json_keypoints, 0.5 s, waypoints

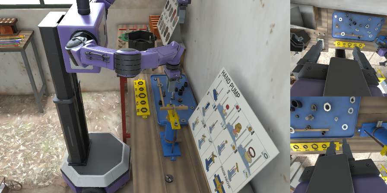R 481 -175 186, -1 0 -100, 25 -97 0, 24. L 542 151 434, 0 0 -100, 0 -100 0, 94. Base. Camera 339 -1198 931, 1 79 -62, 100 0 2
{"right": {"points": [481.6, -174.4, 306.0, 475.3, -153.4, 186.0, 486.1, -196.0, 186.0]}, "left": {"points": [541.7, 150.6, 554.1, 541.9, 93.6, 434.1, 541.8, 207.6, 434.1]}, "base": [0.0, 0.0, 0.000]}

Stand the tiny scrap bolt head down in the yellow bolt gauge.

{"right": {"points": [524.5, -160.8, 177.3, 518.1, -140.5, 57.2, 533.2, -181.7, 57.4]}, "left": {"points": [541.8, 150.9, 554.2, 541.9, 93.8, 434.2, 541.8, 207.8, 434.1]}, "base": [0.1, 0.0, 0.000]}
